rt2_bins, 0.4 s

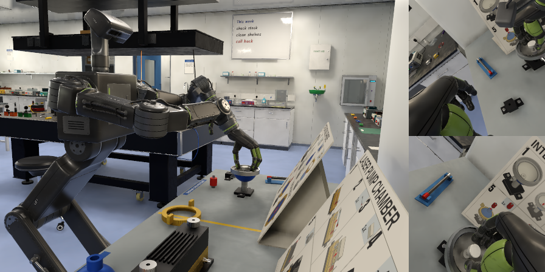R 573 35 98, -3 2 -100, 100 9 -3, 31, tips 15 23 125, 21 70 126, 4 70 125, -12 71 122, -27 72 110. L 439 237 182, 0 -1 -100, -100 1 0, 63, tips 18 -4 124, 18 -97 126, 4 -67 119, -12 -52 108, -21 -41 90. Base. Camera 735 -1071 379, -27 95 -16, 96 28 2

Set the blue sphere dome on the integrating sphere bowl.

0 128 128 128 128 128 128 172 128 128 128 128 128 128 128 128 128 128 128 128 128 128 128 128 128 128 128 128 128 0 126 134 126 129 125 127 128 117 128 128 106 130 126 96 127 128 128 128
